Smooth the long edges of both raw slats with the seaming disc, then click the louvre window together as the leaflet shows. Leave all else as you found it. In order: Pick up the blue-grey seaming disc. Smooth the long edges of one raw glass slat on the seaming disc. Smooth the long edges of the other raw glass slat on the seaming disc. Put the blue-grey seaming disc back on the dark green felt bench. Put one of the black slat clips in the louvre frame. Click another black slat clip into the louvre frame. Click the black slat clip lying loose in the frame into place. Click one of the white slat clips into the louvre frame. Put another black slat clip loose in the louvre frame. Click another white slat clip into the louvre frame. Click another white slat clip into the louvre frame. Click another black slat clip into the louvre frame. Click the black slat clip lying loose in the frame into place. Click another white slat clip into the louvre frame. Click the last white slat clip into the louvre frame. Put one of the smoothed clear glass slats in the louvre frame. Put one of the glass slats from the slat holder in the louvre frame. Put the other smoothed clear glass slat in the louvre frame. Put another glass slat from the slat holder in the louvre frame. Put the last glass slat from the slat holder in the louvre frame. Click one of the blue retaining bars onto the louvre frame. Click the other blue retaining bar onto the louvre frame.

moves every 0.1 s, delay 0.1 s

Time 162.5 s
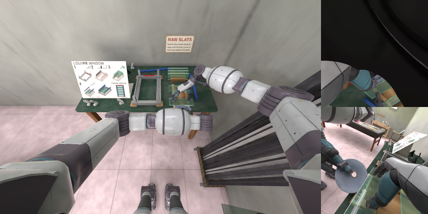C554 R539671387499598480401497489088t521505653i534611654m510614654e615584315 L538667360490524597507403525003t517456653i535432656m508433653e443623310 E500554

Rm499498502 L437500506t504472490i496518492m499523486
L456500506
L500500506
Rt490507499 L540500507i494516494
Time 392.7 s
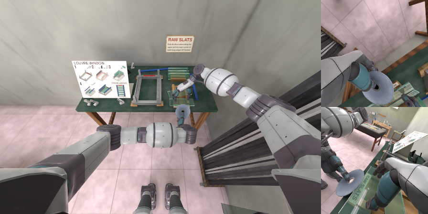C554 R539671390500598479401498488088t520502653i534611655m510611653e610595312 L538687361506508600503400507001t510455652i536433654m507434655e431634296 E500554

L556503507
L555504505498498501500t514467487i494517493
L534503503502499501500t506466487
L510501501507499500500t502466487
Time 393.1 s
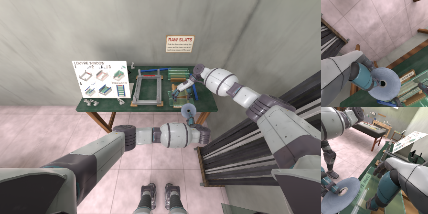C554 R539671390500598479401498488088t520502653i534611655m510611653e609595312 L558686361504503600503400503001t528458654i533435653m508437653e454635295 E500554

L496500500511500500500
L494498499513501500500t500467487i497512495m499511494
L494496499514501499500
L496496496513500499500t499469488e497500499
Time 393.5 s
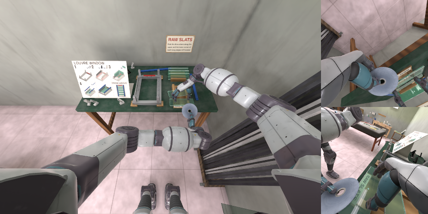C555 R539671390500598479401498487088t521502653i534611655m510610653e610595312 L557683360504484599502401484000t527455654i533435654m507438652e453636294 E500554

L498501481508500500500t498470487m500508496e499504494
L500506465e499509487
L499510457499501500500e496512483
L498507463497501500500t497470487e495510487
